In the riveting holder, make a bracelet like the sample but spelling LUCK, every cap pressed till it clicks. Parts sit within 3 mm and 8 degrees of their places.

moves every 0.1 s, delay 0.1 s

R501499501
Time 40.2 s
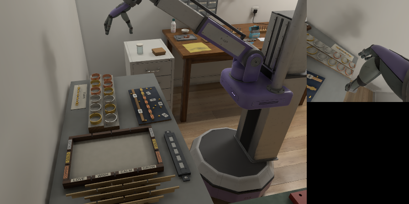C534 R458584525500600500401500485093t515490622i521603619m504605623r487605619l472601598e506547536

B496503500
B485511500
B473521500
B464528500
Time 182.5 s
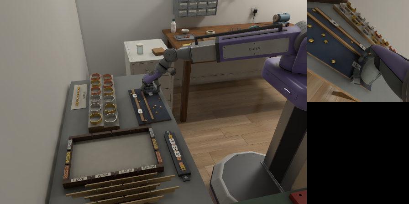C534 R495661506499600500403499476010t517527604i518568605m506537587r491531578l481532570e545605511

R501501500
Ri499500501
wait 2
Rt500503500i500498501
Rt500505500i500496500
hold
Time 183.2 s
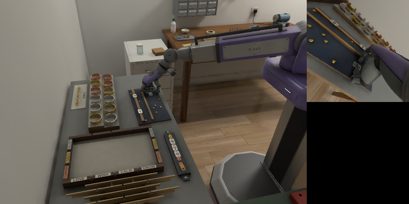C534 R495661506499600499403499476009t518528604i518567605m506537587r491531578l481532570e545606511

Rt500503500i501496500
R501501501t500502500i501496500
Ri501496500
Rt500502500i500496500
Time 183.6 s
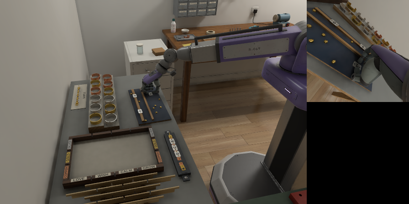C534 R495661506499600499403499476002t518533604i519563604m506537587r491531578l481532570e545606511

Rt500503500i500496500
Rt500503500i500496499
Rt500500499i500499499
Rt501502498i501496498m500499497r500499497l501500498
Rt501504498m500498496r501499496l502499496
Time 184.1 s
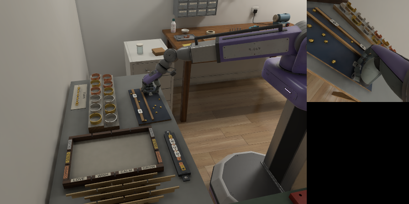C534 R495661506499600499403499476000t517534604i519560604m506537587r491531578l481532570e545606511

Ri501495498m500498496
R501499500t500504498m500498496r500499496l502500496
R501498500m500498496r500499496l502500496
R500496500m500499496r500499496
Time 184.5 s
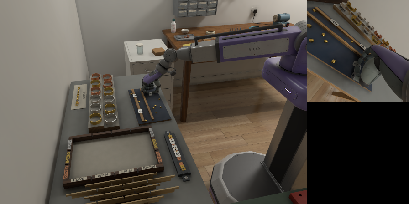C534 R495661506499600499403499476000t518534604i519561604m506534583r492530574l483531566e545606511

R500493501m500499496r500499496l501499496
R501489501m500499496r500499496l500499496
R501489500m500499496r500499496
R501493500m501499496r500499496l500500498
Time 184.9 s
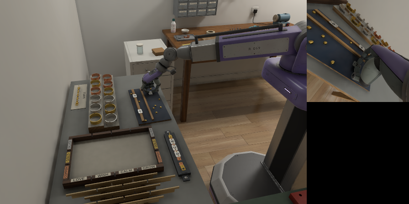C534 R495659506499600500403499476000t518534604i519560604m506533578r492529570l484530561e545604511

Rm501499496r500499496l500501498
hold
Rt499504497m500500497r500500497
R500498499
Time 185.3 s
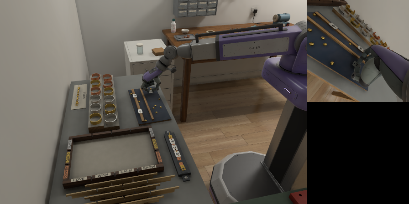C534 R495657506499600500403499476000t518534604i519560604m507532573r492528566l483531557e545602511

R501494496t499503498r500501499
R503490490t499502498i500496498m500501501l501500502
R506487478m500501502r500502500l500500503
R510488465m500501503l500500504
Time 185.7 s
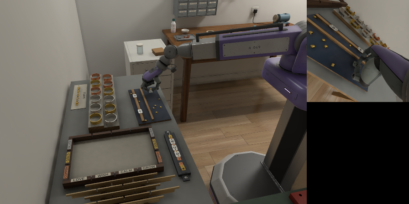C534 R495656504499600500403499476000t518534604i519561604m507532571r492528566l483531557e546601509

R512491453t500501498m500500503r499501501
R514494446500501500500m500500503l501500503
R515497443t500501499m499500503r499500501l501500503
R515499442
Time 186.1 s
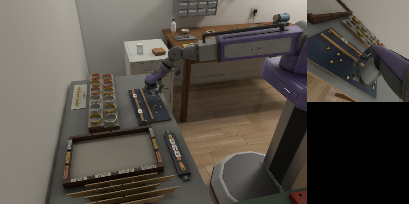C534 R499652488499600500403499476000t518534604i518561604m507533575r492530568l483531560e550598495

R515499442
R515499442t499501499m500501501r499500500
R515499442i501497498m500501501r500500499l501500502
R515500443r500500499
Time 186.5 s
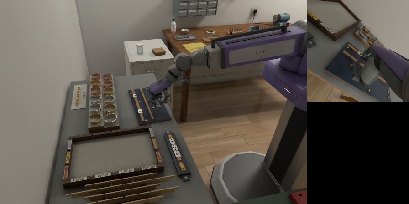C534 R505652465499600500403499477000t518534604i518561604m506533577r492530569l483531561e556597476

R515500443
R514499443
R514499443499500499500
R515499443
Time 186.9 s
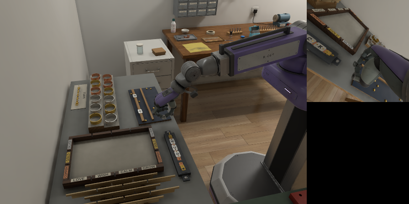C534 R510652442499600500403499477000t517534604i519560604m506534577r492530570l483531562e561597458

R515500442
R515499442
R515499442
R514500443499501500500
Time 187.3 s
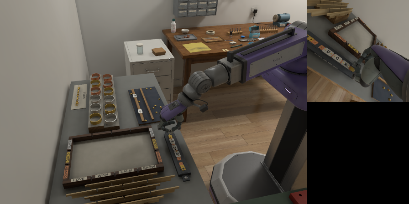C534 R516652419500600500403500477000t517534604i519560604m506534577r492530570l483531562e565597440

R514503447
R512506452
R510509464
R507510476
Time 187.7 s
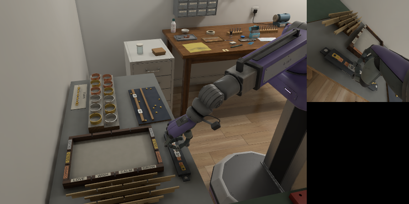C534 R521653398500600500402500478000t517534604i519560604m506534577r492530570l483531562e568599422

R504508488
R501506496
R500502500500500500500
R500500501
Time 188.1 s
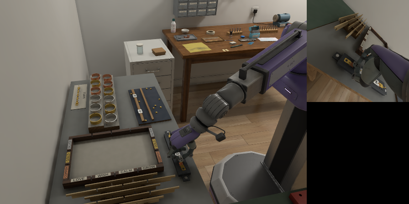C534 R523657391500600500402500478000t517534604i519560604m506534577r492530570l483531562e569602416

hold
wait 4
R500499502
hold
hold
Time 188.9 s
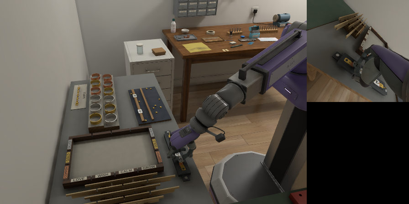C534 R523657391500600500402500478000t517534604i519560604m506534577r492530570l483531562e569602416

hold
R501501501
R501502501500501500500
R501503501
R500503501
R500503501
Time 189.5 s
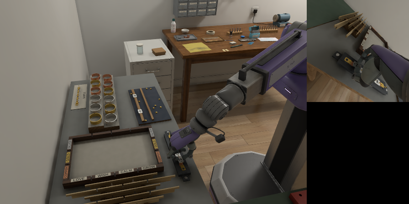C534 R523658391500600500402500479000t517534604i519560604m506534577r492530570l483531562e569602416

R500503501
hold
hold
hold
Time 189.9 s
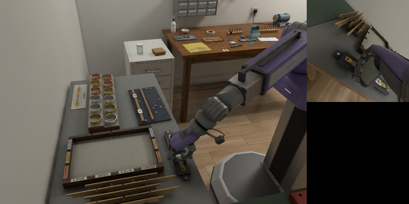C534 R523659391500600500402500479000t517534604i519560604m506534577r492530570l483531562e569604416

Rt500501499i500498500m500500501r500500499l500500501
Ri500499500m500500501r500500499
Rt500499500i500501500m500500499r499500500l501500500
Rm500500499r499500500l501500500
